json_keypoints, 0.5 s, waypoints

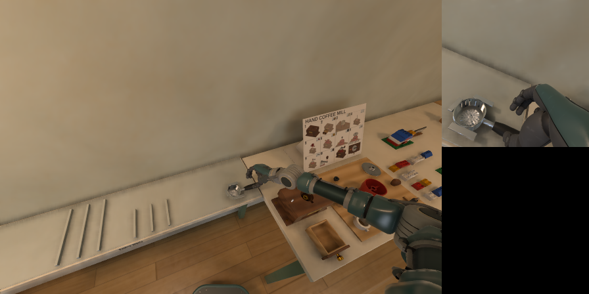R 541 -150 927, -4 33 -94, 94 32 7, 37, tips 15 21 124, 24 73 125, 6 73 125, -10 40 66, -22 39 60. Base. Head 0 47. Camera 133 -5 1605, 68 0 -73, 0 -100 0
{"arm": {"points": [546.5, -188.9, 1040.7, 514.2, -158.7, 925.6, 568.2, -140.4, 929.4], "thumb": [14.9, 20.6, 124.2], "index": [23.6, 72.7, 125.3], "middle": [6.4, 72.7, 125.3], "ring": [-9.8, 40.1, 65.9], "little": [-21.6, 38.8, 59.7]}, "base": [0.0, 0.0, 0.000], "head": [0.002, 0.820]}

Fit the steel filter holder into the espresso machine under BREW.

{"arm": {"points": [548.9, -188.9, 982.0, 516.5, -159.9, 866.7, 570.0, -141.2, 870.3], "thumb": [15.0, 20.7, 124.7], "index": [23.6, 72.9, 125.3], "middle": [6.3, 72.4, 124.8], "ring": [-9.7, 40.1, 66.3], "little": [-21.3, 39.3, 59.7]}, "base": [0.0, 0.1, 0.000]}
